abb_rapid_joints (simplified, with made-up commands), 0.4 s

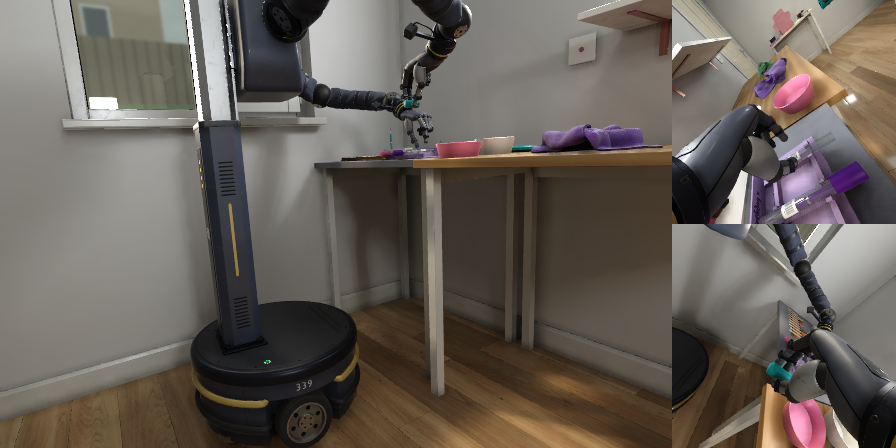R joints 40 92 -56 115 144 -58 -88, 357 -290 939, 2 32 -95, 6 94 32, 14, tips 15 31 125, 24 61 125, 6 60 126, -10 43 56, -22 42 51. L joints 67 21 -87 76 110 -36 -51, 550 -75 836, 3 -30 -95, -11 95 -30, 15, tips 15 -26 124, 15 -68 125, 6 -43 74, -10 -40 66, -22 -39 60. Torso joints 672. Base. Camera -304 -1181 807, 41 89 -17, 90 -43 -6
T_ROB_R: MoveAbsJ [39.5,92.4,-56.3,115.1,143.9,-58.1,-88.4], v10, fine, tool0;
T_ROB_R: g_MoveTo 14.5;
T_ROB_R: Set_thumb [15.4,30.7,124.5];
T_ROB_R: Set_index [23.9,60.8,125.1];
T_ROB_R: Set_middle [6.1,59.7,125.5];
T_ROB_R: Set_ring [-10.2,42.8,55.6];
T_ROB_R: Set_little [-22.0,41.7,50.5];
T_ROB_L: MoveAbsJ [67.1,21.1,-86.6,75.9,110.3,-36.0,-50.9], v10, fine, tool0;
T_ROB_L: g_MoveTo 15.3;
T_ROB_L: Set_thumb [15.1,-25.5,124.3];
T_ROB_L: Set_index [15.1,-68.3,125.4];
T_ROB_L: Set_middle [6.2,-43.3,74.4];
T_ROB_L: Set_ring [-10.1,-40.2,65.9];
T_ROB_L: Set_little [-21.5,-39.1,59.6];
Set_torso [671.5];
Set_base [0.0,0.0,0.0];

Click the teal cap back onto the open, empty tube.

T_ROB_R: g_MoveTo 0.0;
T_ROB_R: Set_thumb [16.1,42.7,121.6];
T_ROB_R: Set_index [23.0,53.9,123.4];
T_ROB_R: Set_middle [5.7,53.7,122.9];
T_ROB_R: Set_ring [-10.4,43.0,55.2];
T_ROB_R: Set_little [-21.3,40.8,51.1];
T_ROB_L: MoveAbsJ [67.5,21.0,-88.0,75.4,111.8,-35.0,-52.0], v20, fine, tool0;
T_ROB_L: g_MoveTo 15.4;
T_ROB_L: Set_thumb [15.3,-25.3,124.4];
T_ROB_L: Set_index [14.6,-68.1,125.5];
T_ROB_L: Set_middle [6.2,-43.4,74.8];
T_ROB_L: Set_ring [-10.1,-40.3,66.7];
T_ROB_L: Set_little [-21.1,-39.1,60.2];
